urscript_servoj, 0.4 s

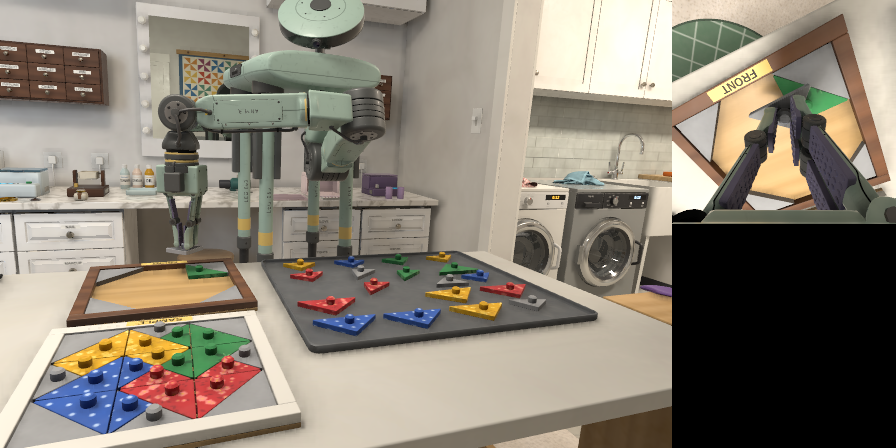R joints 10 109 90 102 71 87 103, 460 -437 81, 0 1 -100, 55 83 1, 12. Torso joints 605. Base. Camera 1373 -589 293, -86 47 -19, 47 88 4
servoj([0.1664, 1.9022, 1.5740, 1.7766, 1.2411, 1.5104, 1.7955])
rq_move(228)
set_torso([0.605])
set_base([0.000, 0.000, 0.0000])

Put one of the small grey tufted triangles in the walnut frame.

servoj([0.2824, 1.8745, 1.6153, 1.7149, 1.2773, 1.4846, 1.7657])
rq_move(255)
